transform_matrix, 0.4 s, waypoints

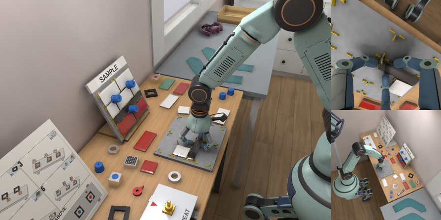R 386 18 16, -2 -4 -100, 1 100 -4, 38, tips 0 -27 132, 23 14 132, -23 13 132. Base. Camera 213 735 732, 31 -73 -61, -92 -39 -1
matrix: -1.000 0.010 -0.019 0.386 0.011 0.999 -0.043 0.018 0.019 -0.043 -0.999 0.016; gripper: 0.038; thumb: 0.000 -0.027 0.132; index: 0.023 0.014 0.132; middle: -0.023 0.013 0.132
base: 0.000 0.000 0.000

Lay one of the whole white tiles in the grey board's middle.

matrix: -1.000 0.010 -0.019 0.385 0.011 0.999 -0.042 0.018 0.019 -0.043 -0.999 0.034; thumb: 0.000 -0.028 0.132; index: 0.024 0.013 0.133; middle: -0.024 0.013 0.133
